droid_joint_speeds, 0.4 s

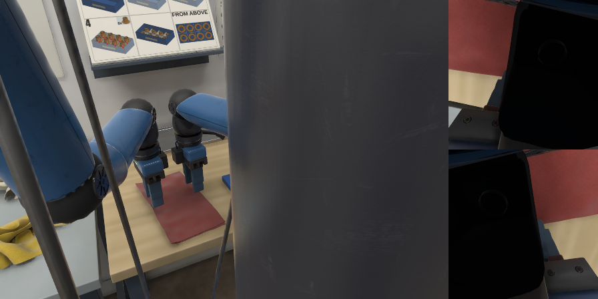R joints -22 11 79 0 -90 -75, 471 -58 44, -1 0 -100, 99 12 0, 40. L joints -23 9 81 0 -90 -59, 457 54 44, 0 0 -100, -99 -13 0, 40. Torso joints 842. Base. Camera -196 108 500, 82 -32 -47, -39 -92 -5

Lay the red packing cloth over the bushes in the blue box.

[0.00, 0.03, -0.23, 0.00, 0.20, 0.00, 0.57, -0.01, 0.03, -0.23, 0.00, 0.20, 0.01, 0.57, 0.000, 0.000, 0.000, 0.000]
